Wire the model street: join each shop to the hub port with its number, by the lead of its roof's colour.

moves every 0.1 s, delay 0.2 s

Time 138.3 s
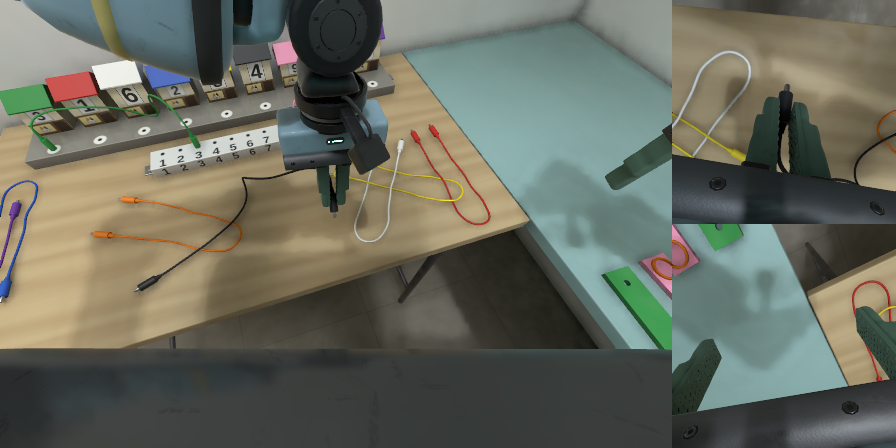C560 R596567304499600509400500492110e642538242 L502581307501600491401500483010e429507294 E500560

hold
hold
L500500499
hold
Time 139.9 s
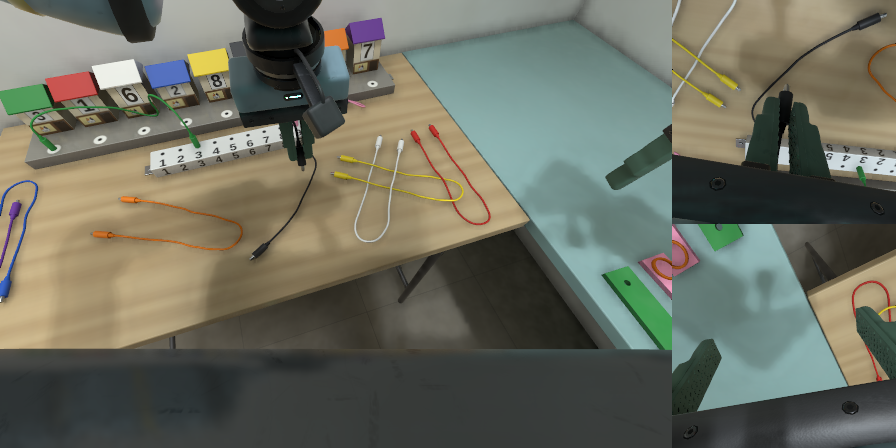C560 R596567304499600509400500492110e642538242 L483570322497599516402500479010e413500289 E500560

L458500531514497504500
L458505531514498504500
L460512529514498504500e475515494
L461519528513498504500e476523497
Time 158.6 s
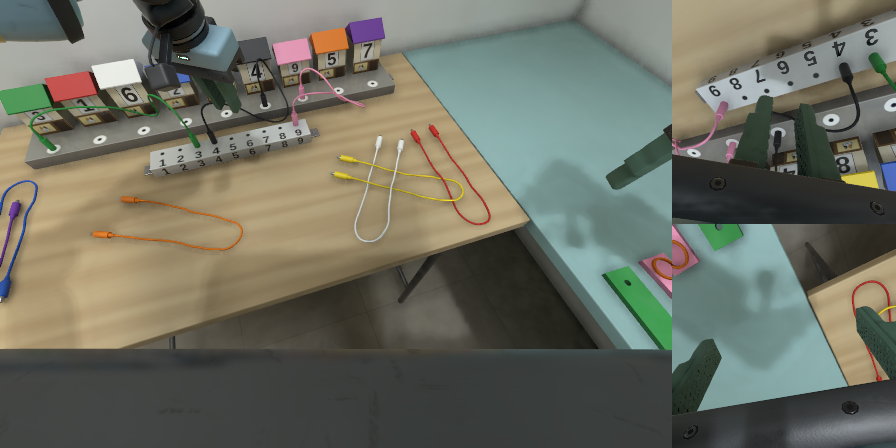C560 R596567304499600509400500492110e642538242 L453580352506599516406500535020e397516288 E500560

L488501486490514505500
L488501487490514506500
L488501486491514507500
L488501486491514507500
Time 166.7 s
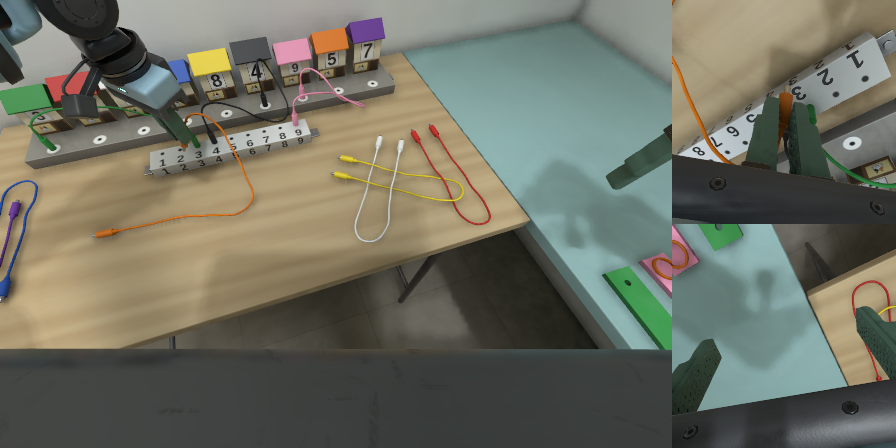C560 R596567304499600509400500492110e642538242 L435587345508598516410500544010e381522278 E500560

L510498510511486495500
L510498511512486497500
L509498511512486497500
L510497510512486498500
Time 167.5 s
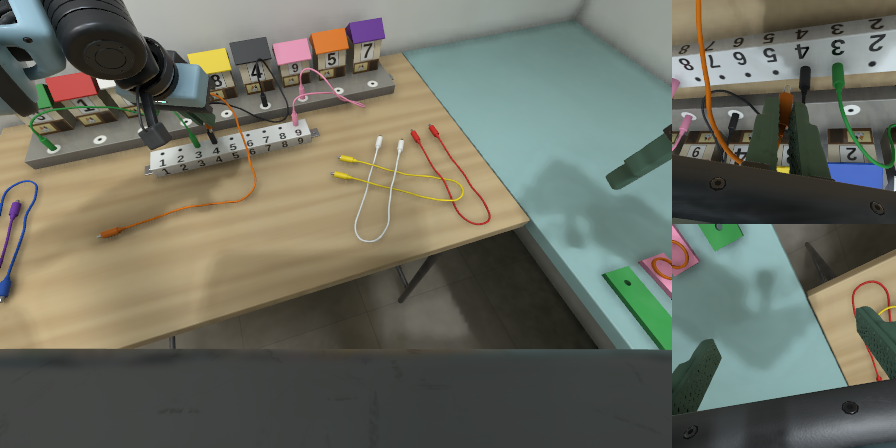C560 R596567304499600509400500492110e642538242 L443585353503587549400500506010e382522279 E500560

L506506512511486500500
L504516512509491500500
L501523511505495500500
L499517507
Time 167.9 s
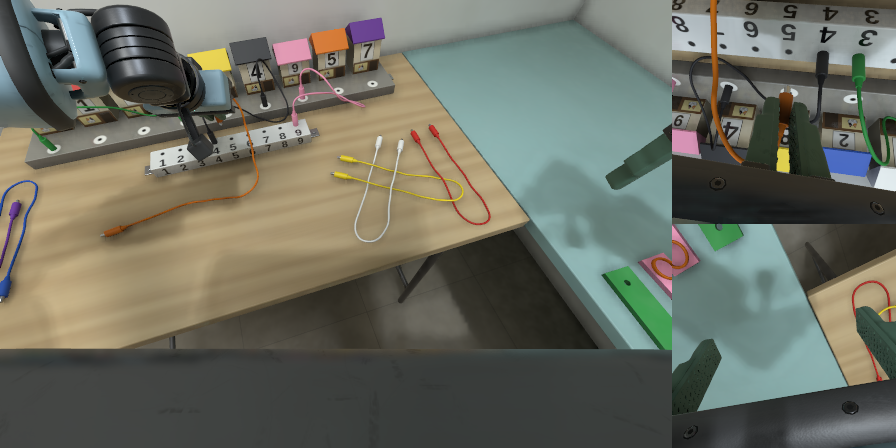C560 R596567304499600509400500492110e642538242 L446588358493578562401501488010e387524284 E500560

hold
L500500500
hold
hold
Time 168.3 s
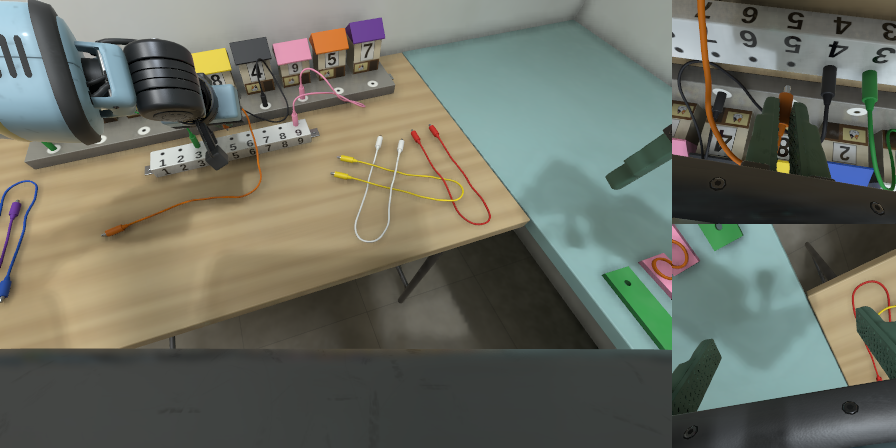C560 R596567304499600509400500492110e642538242 L446592360492577563401501486010e389527285 E500560

hold
hold
hold
L500503500e503498502
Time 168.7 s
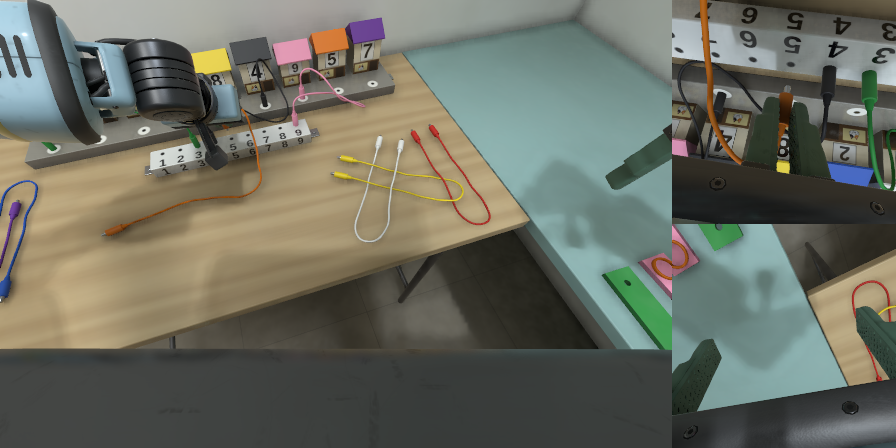C560 R596567304499600509400500492110e642538242 L445592360492577563401501486010e389527285 E500560

L500507499
L500510499
L500511500
L500510500
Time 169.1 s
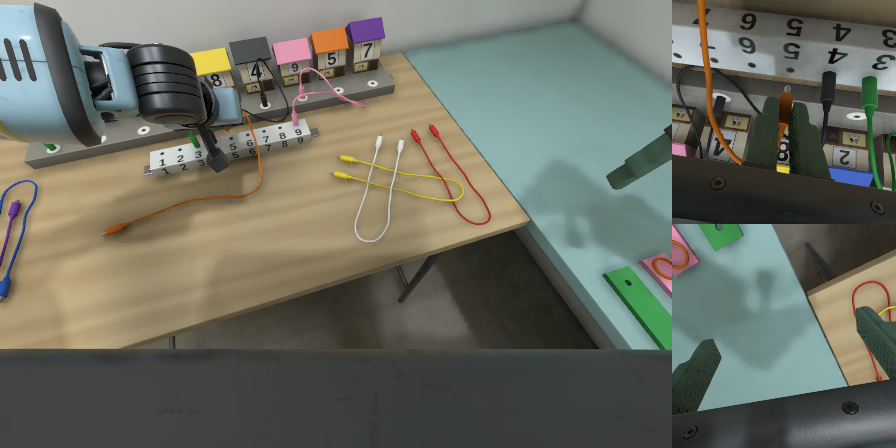C560 R596567304499600509400500492110e642537242 L445595360492577563401501486010e389527285 E500560

L500508500
L500507500
L500507500
hold
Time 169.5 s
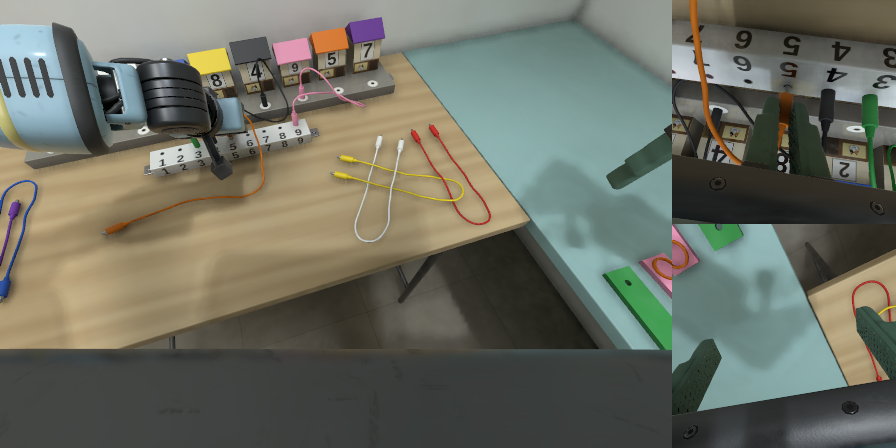C560 R596567304499600509400500492110e642538242 L446598360492577563401501487010e389529286 E500560

L500504500
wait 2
L499509500
L499514500
L499517500
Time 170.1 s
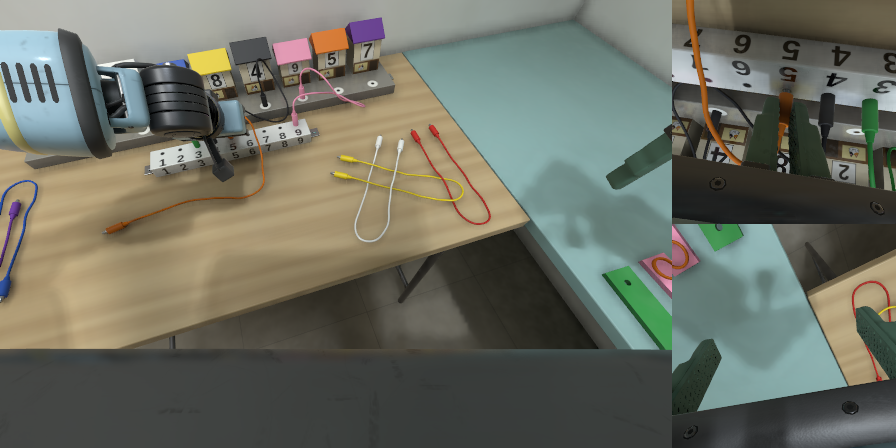C560 R596567304499600509400500492110e642538242 L446599360492577564401501486010e390530286 E500560

L499519500499500501500
L499520499
L499519499496500500500
L499514499e503500502
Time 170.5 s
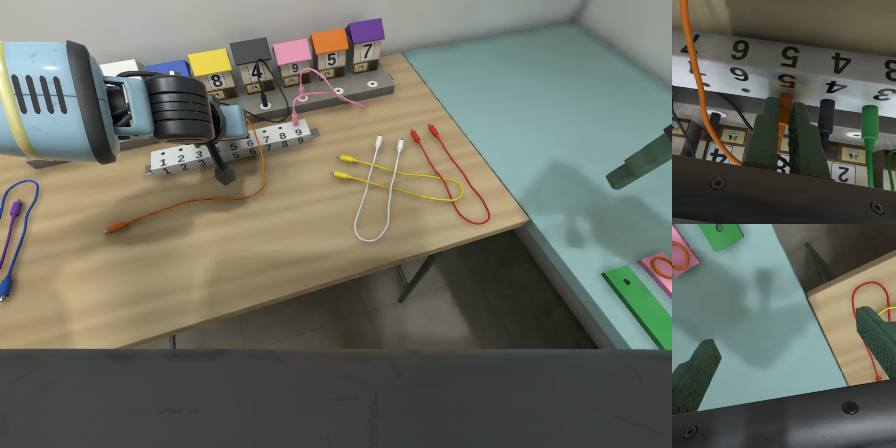C560 R596567304499600509400500492110e642538242 L445601361491574566401501486010e390532287 E500560

L500509499e503498502
L500504499e502497501
L500500499
L500499499
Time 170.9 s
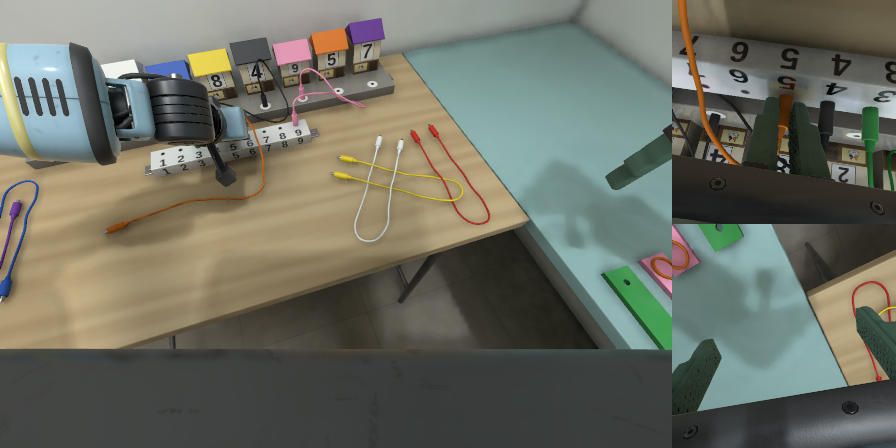C560 R596567304499600509400500492110e642537242 L446600360491575565401500486010e390530287 E500560

hold
hold
L500499499500500500510
hold
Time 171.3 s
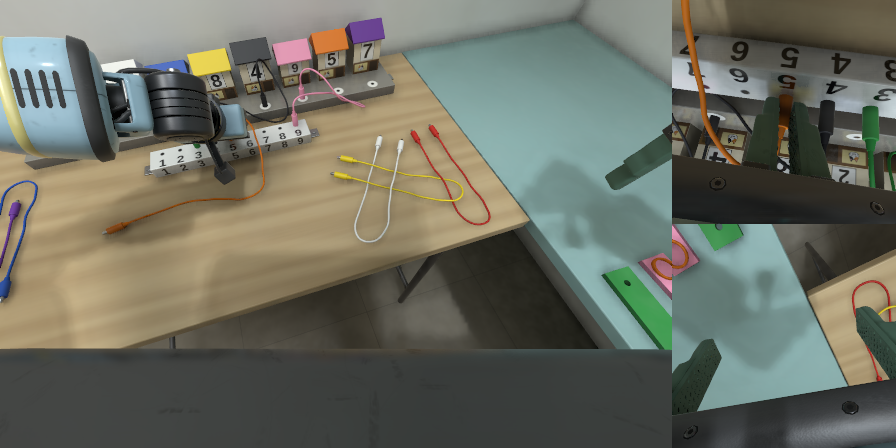C560 R596567304499600509400500492110e642538241 L446601360492577564401501486010e390530286 E500560

hold
hold
hold
hold
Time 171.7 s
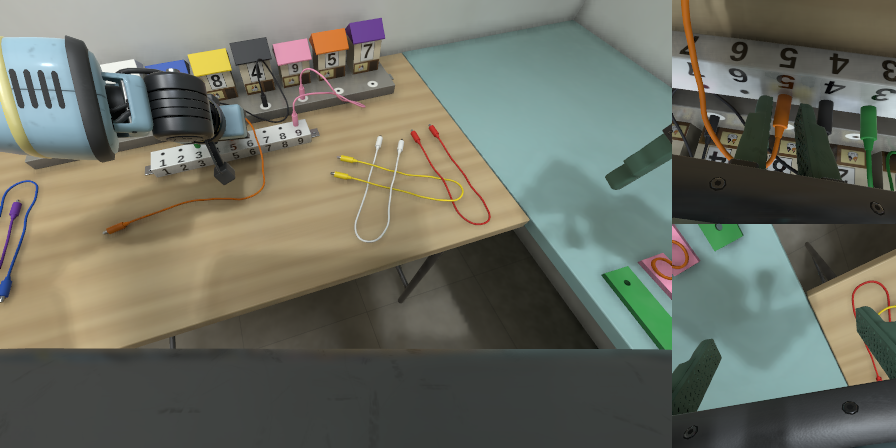C560 R596567304499600509400500492110e642538242 L446600360492577564401501486020e390530286 E500560

L502490489
L503479477
Re500500500 L503466472e490480489
L503459473499500500500e491474488
L501458477495503500500
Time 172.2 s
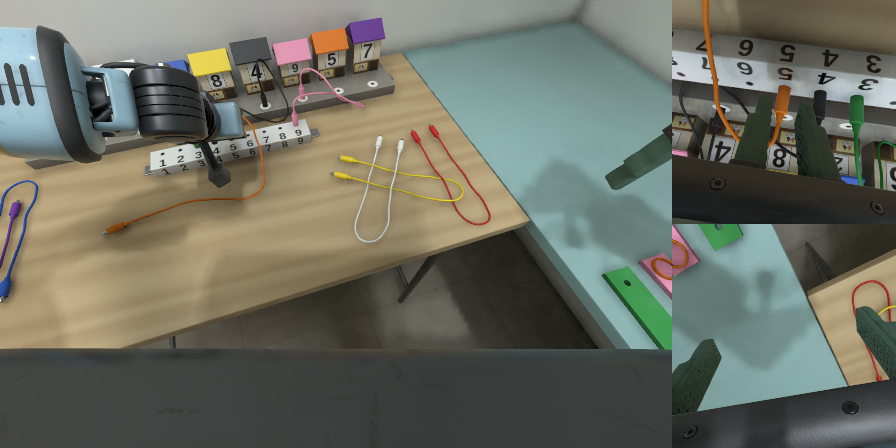C560 R596567304499600509400500492110e642537242 L447589350492577564401501486020e387526283 E500560

L498465480491506500500
L495480484488509499500
L492496488486511499500
L491502491486511500500
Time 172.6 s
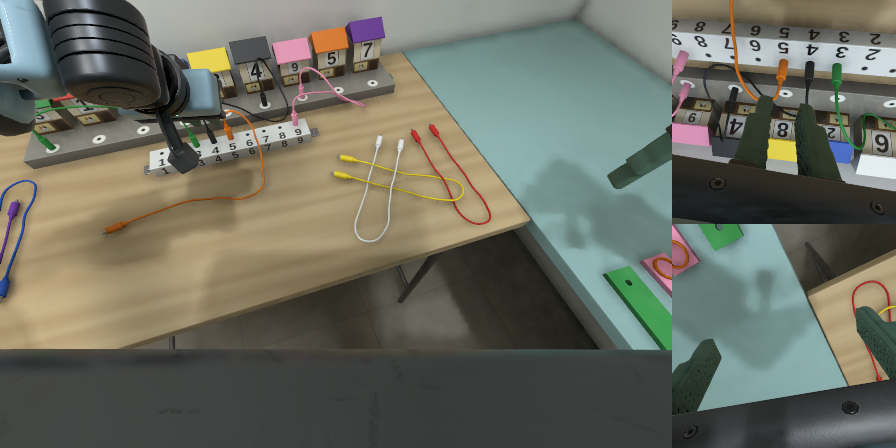C560 R596566304499600509400500492110e642537242 L446577343497583555400500495020e381517277 E500560

L492503491485511500500
L491504491485511501500
L490504490485511502500
L490503490485511503500e500498500
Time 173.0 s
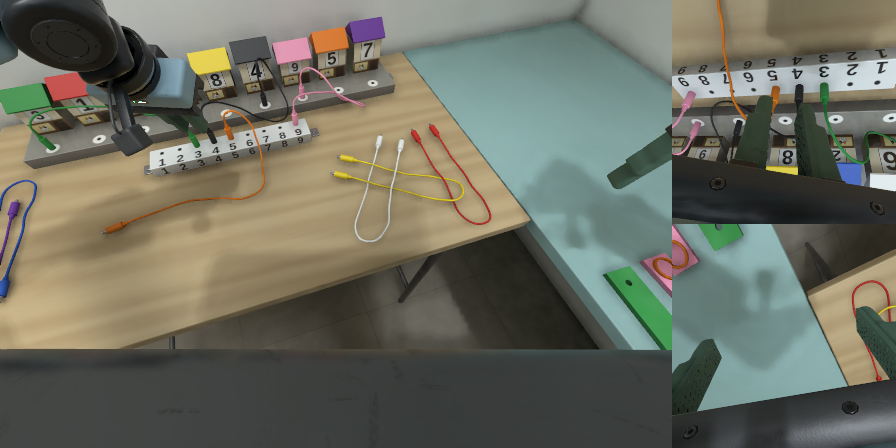C560 R596566304499600509400500492110e642537242 L442578338504593535401500512020e378518274 E500560

L491502490486512503500e503496502
L490502490486512503500
L489502490486511504500
L489502491486511505500
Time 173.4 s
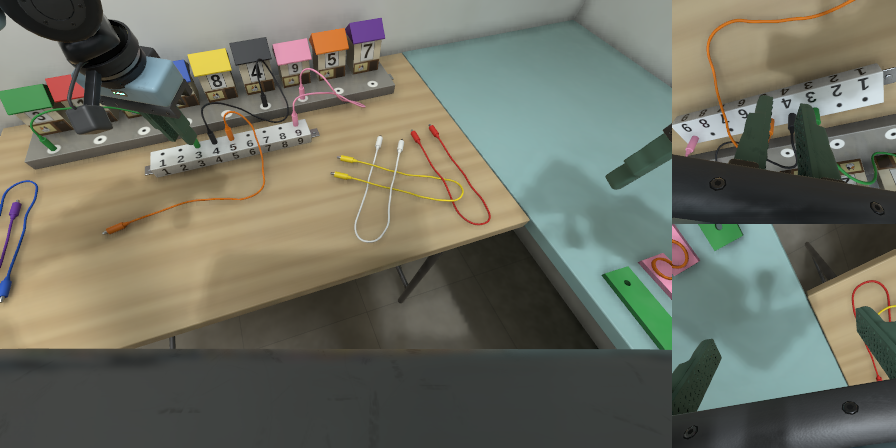C560 R596567304499600509400500492110e642538242 L438580334505599513404500529020e379517275 E500560

L489502491486511506500
L488502490487511507500
L488502490487512507500
L488503491487512507500
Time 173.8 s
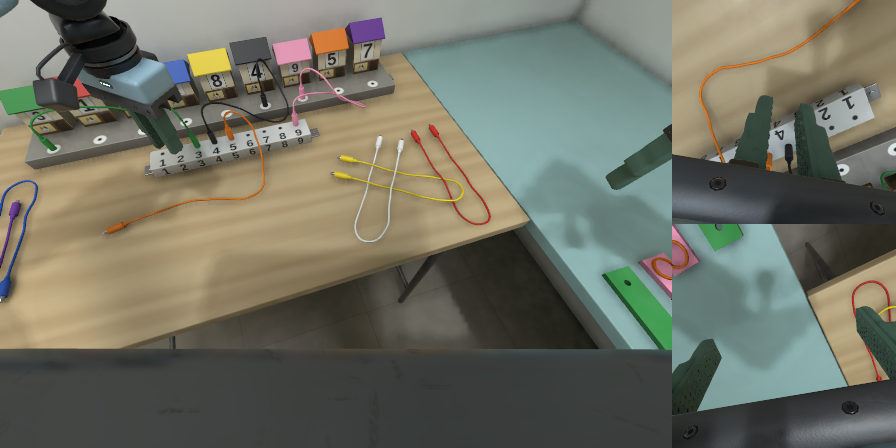C560 R596567304499600509400500492110e642537242 L433581330496600493411500545020e382518278 E500560

L487504491487511508500
L487504491488511509500
L487504491489511509500
L487503492489511509500e512498508
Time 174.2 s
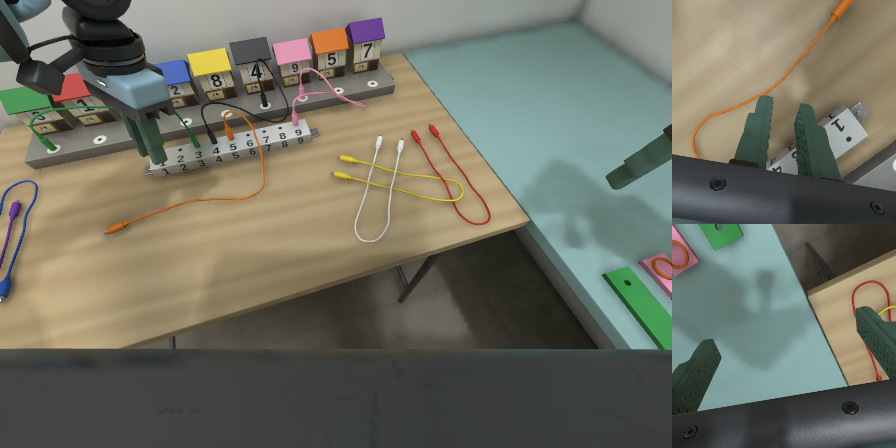C560 R596567304499600509400500492110e642537242 L427582326482595476420500560020e387518282 E500560

L487503492489511510500
L487503492490512510500
L486504493490512511500
L486508493490511511500
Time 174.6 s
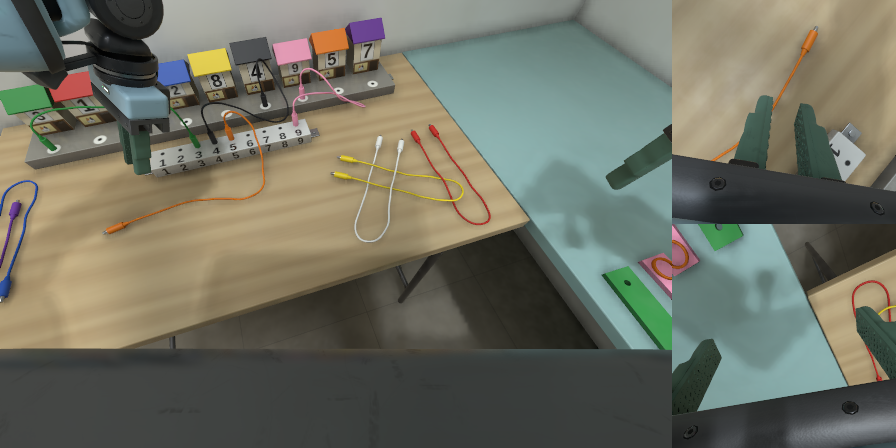C560 R596567304499600509400500492110e642537242 L421584322464587465431500573020e392518285 E500560

L487512493491511511500
L488519494493510510500
L490522495495508508500
L494515497497504505500
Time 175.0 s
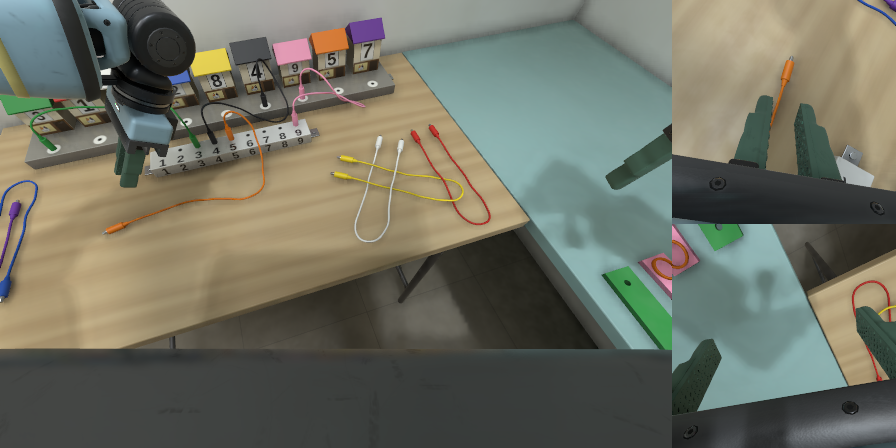C560 R596567304499600509400500492110e642538242 L416589319445574462444501583020e396522289 E500560

hold
hold
hold
L493503495501500500504e494497496
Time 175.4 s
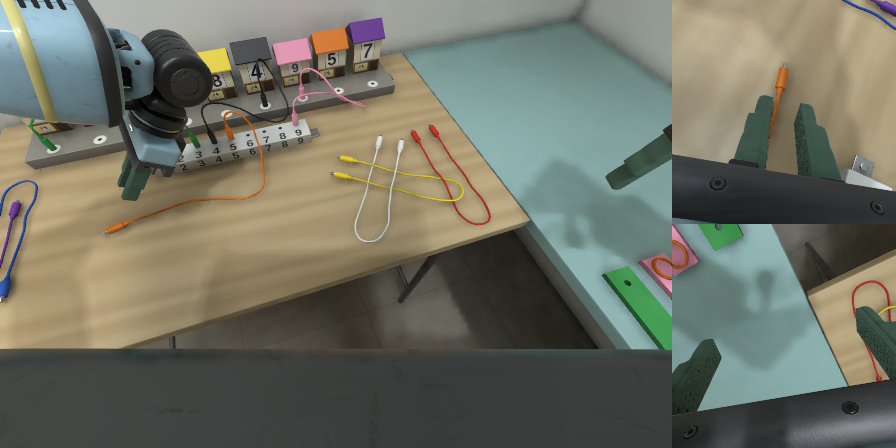C560 R596567304499600509400500492110e642538242 L414593319440570462447500585020e397524290 E500560

L485506490501501500500e487497492
L479509486e482499489
L478511485500501499500
L482516488
